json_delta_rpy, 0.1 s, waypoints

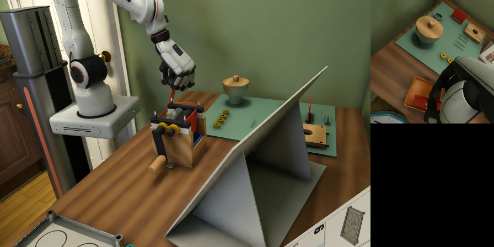R 436 -35 94, -32 14 -94, 94 -5 -33, 0, tips 24 56 155, 26 76 157, 9 64 89, -15 61 79, -31 60 72. Base. Camera 763 -973 463, -26 85 -46, 96 27 -6

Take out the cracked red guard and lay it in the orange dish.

{"arm": {"position": {"x": -1.3, "y": 0.2, "z": -8.8}, "rotation": {"roll": 4.5, "pitch": -0.1, "yaw": -0.1}, "thumb": {"thumb_x": 0.3, "thumb_y": 4.9, "thumb_z": -2.3}, "index": {"index_x": 0.5, "index_y": -4.1, "index_z": -2.5}, "middle": {"middle_x": 0.0, "middle_y": 0.0, "middle_z": -0.1}, "ring": {"ring_x": 0.1, "ring_y": -0.2, "ring_z": 0.1}, "little": {"little_x": 0.6, "little_y": -0.1, "little_z": 0.0}}, "base": {"forward": 0.2, "left": -0.3, "turn_left": 0.0}}
